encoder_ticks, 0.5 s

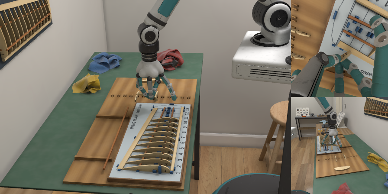R joints -32 30 115 0 35 -39, 465 251 91, 0 0 -100, 32 95 0, 2, tips 0 -8 146, 89 -29 145, 7 7 147, -6 7 147, -92 -30 143. Torso joints 717. Base. Camera -86 1622 840, 34 -82 -46, -93 -36 -5
1687,2388,3356,2046,2448,1601,2,0,-8,146,89,-29,145,7,7,147,-6,7,147,-92,-30,143,717,0,0,2048

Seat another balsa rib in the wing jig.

1598,2347,3437,2049,2409,1447,0,0,-1,141,89,-29,145,1,1,143,1,-1,141,-89,-29,145,717,0,0,2048
